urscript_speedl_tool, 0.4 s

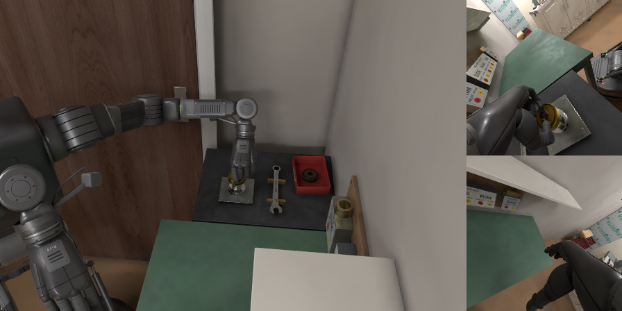R -253 680 381, 0 100 0, 57 0 -82, 96, tips 15 -12 123, 21 106 124, 4 106 125, -13 107 122, -28 104 102. L 17 986 974, -1 100 0, 11 0 99, 15, tips 17 -26 106, 17 -68 108, 7 -43 72, -10 -40 63, -22 -40 56. Base. Camera 1059, 0 68 74, 100 0 0

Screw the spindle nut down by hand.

speedl(in_tool([-0.001, -0.001, 0.000, 0.00, 0.00, 0.00]), a=5) # right
rq_move(0) # right
set_thumb([0.000, 0.000, 0.000]) # right
set_index([0.000, 0.000, 0.000]) # right
set_middle([0.000, 0.000, 0.000]) # right
set_ring([0.000, 0.000, 0.000]) # right
set_little([0.000, 0.000, 0.000]) # right
speedl(in_tool([0.002, 0.007, 0.000, 0.00, 0.01, -2.07]), a=5) # left
rq_move(216) # left
set_thumb([0.000, 0.000, 0.000]) # left
set_index([0.000, 0.000, 0.000]) # left
set_middle([0.000, 0.000, 0.000]) # left
set_ring([0.000, 0.000, 0.005]) # left
set_little([0.000, 0.002, 0.008]) # left
set_base([0.000, 0.000, 0.000])
